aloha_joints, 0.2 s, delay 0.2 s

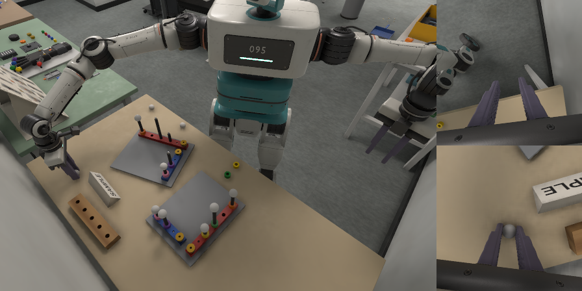R joints 74 68 -95 53 -82 70 -139, 445 -619 14, 0 0 -100, 84 54 0, 25. L joints 97 92 -81 126 -81 103 -2, 310 400 227, 0 0 -100, 60 80 0, 37. Torso joints 346. Base. Camera 837 20 804, -62 -13 -77, -20 98 0
[1.696, 1.601, -1.415, 2.194, -1.405, 1.800, -0.033, 0.29, 1.289, 1.190, -1.662, 0.927, -1.438, 1.227, -2.421, 0.20, 0.346, 0.000, 0.000, 0.000]

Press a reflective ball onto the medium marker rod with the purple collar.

[1.696, 1.602, -1.415, 2.194, -1.405, 1.800, -0.034, 0.29, 1.313, 1.204, -1.657, 0.948, -1.450, 1.254, -2.413, 0.00, 0.346, 0.000, 0.000, 0.000]
